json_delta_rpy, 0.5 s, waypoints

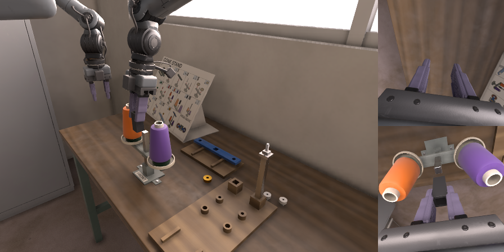R 265 13 227, -21 -1 -98, 4 -100 0, 24. L 282 382 171, 0 0 -100, 99 -13 0, 42. Base. Camera -9 -592 528, 54 70 -46, 80 -61 1

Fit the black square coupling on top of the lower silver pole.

{"right": {"position": {"x": 21.2, "y": 0.5, "z": -9.9}, "rotation": {"roll": 0.0, "pitch": -0.1, "yaw": -0.4}, "grip": 0.00}, "left": {"position": {"x": 0.1, "y": 0.0, "z": 0.0}, "rotation": {"roll": 0.1, "pitch": 0.0, "yaw": 0.1}}}
